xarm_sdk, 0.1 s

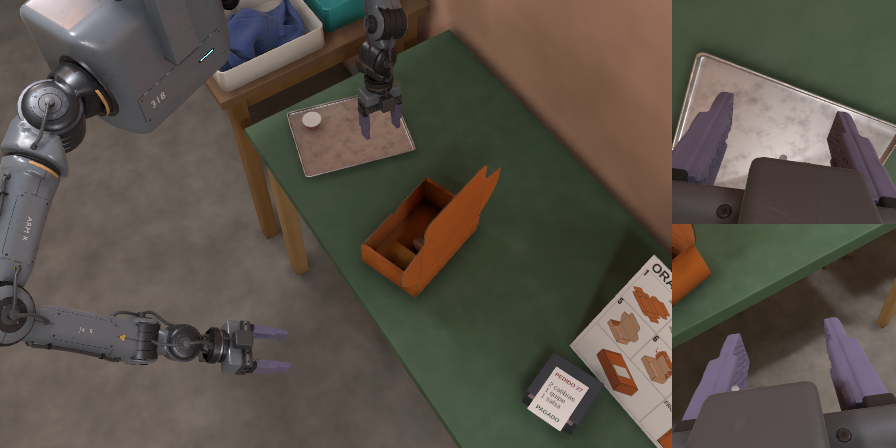R 458 -234 189, 62 60 -50, 69 -72 0, 60. L 263 385 130, 13 -16 -98, -44 -89 9, 74. Base. Camera 980 -588 1618, -36 39 -85, 80 60 -7
right.set_servo_cartesian([457.6, -234.0, 189.3, 179.8, -60.2, 44.2])
right.set_gripper_position(545)
left.set_servo_cartesian([262.9, 385.4, 130.1, 174.8, -11.0, -25.2])
left.set_gripper_position(672)
base.move(0.0, 0.0, 0.0)

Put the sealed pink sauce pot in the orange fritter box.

right.set_servo_cartesian([457.3, -234.3, 189.3, 179.7, -60.1, 44.2])
left.set_servo_cartesian([203.9, 384.9, 130.1, 175.5, -10.8, -29.4])
base.move(0.1, 0.1, 0.0)
